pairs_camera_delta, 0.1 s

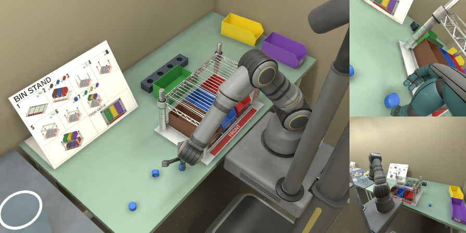R 27 156 1339, -1 67 74, -6 -74 67, 42, tips 13 12 104, 18 67 105, 3 67 105. Base. Camera 1146, 1 -67 -74

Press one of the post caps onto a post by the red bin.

position x=+0 y=+14 z=+16 rotation rx=+0.0 ry=+0.0 rz=+0.1 thumb thumb_x=+0 thumb_y=+0 thumb_z=+0 index index_x=+0 index_y=+0 index_z=+0 middle middle_x=+0 middle_y=-1 middle_z=+0
